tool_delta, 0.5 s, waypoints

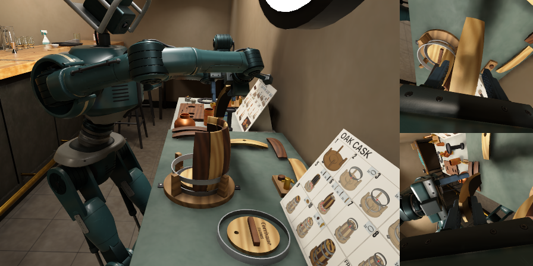R 116 208 972, -15 55 82, 10 83 -54, 20. L 100 257 1042, 6 95 -31, 98 0 18, 66. Base. Camera 531, 1 36 93, 100 -4 0

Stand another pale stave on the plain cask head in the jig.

R424486523477468471482 L580485481503512457496 B500500500
